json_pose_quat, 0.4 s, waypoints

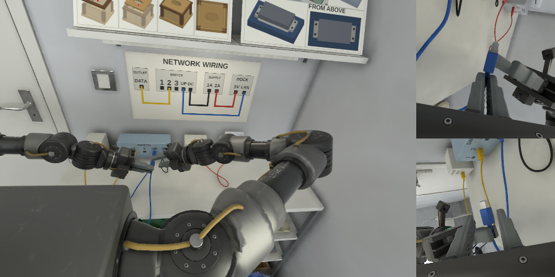R 525 -165 135, 33 79 -52, 0 -55 -84, 33. L 499 -134 121, 13 -90 -42, 1 -43 90, 5. Base. Camera -46 -238 654, 81 -15 -57, -11 -99 11
{"right": {"position": [0.525, -0.165, 0.135], "rotation": [0.469, -0.867, 0.079, -0.150], "gripper": 0.033}, "left": {"position": [0.499, -0.134, 0.121], "rotation": [0.534, 0.843, 0.037, 0.052], "gripper": 0.005}, "base": [0.000, 0.000, 0.000]}

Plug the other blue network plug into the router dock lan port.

{"right": {"position": [0.527, -0.165, 0.147], "rotation": [0.324, -0.925, 0.065, -0.188]}, "left": {"position": [0.499, -0.134, 0.122], "rotation": [0.441, 0.895, 0.034, 0.064], "gripper": 0.000}}
